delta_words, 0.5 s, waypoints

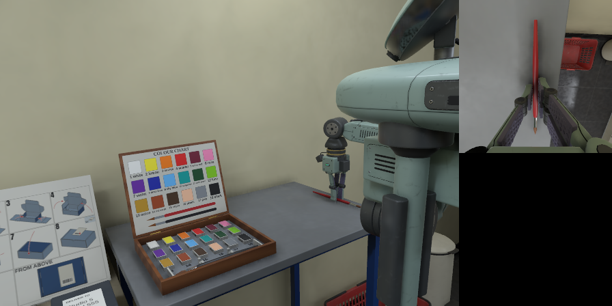R 360 402 1096, 0 100 0, 85 0 53, 9. Base. Camera 422, -1 20 98, 100 6 0

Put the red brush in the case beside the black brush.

R left 22 up 59 near 21 tipnear 1 cw 5 tipright 1 close 4
